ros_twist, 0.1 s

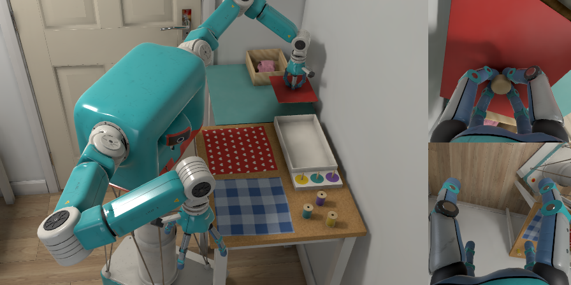R 364 -385 330, 0 0 -100, 0 100 0, 126, tips 0 -73 123, 72 0 123, 0 72 123, -72 0 123. L 308 660 90, -1 1 -100, 20 -98 -1, 11, tips 0 15 121, 10 0 122, 0 -9 122, -12 0 122. Base. Camera 673 -1021 1282, -29 68 -67, 91 41 3

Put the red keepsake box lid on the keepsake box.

right_twist: {linear: {x: 0.000, y: 0.000, z: 0.000}, angular: {x: 0.00, y: 0.00, z: 0.00}}
right_gripper: {position: 0.126}
right_thumb: {thumb_x: 0.000, thumb_y: 0.000, thumb_z: 0.000}
right_index: {index_x: 0.000, index_y: 0.000, index_z: 0.000}
right_middle: {middle_x: 0.000, middle_y: 0.000, middle_z: 0.000}
right_ring: {ring_x: 0.000, ring_y: 0.000, ring_z: 0.000}
left_twist: {linear: {x: -0.145, y: 0.135, z: 0.040}, angular: {x: 0.00, y: 0.00, z: 0.00}}
left_gripper: {position: 0.000}
left_thumb: {thumb_x: 0.000, thumb_y: 0.000, thumb_z: 0.000}
left_index: {index_x: 0.000, index_y: 0.000, index_z: 0.000}
left_middle: {middle_x: 0.000, middle_y: 0.000, middle_z: 0.000}
left_ring: {ring_x: 0.000, ring_y: 0.000, ring_z: 0.000}
cmd_vel: {linear: {x: 0.000, y: 0.000}, angular: {z: 0.00}}
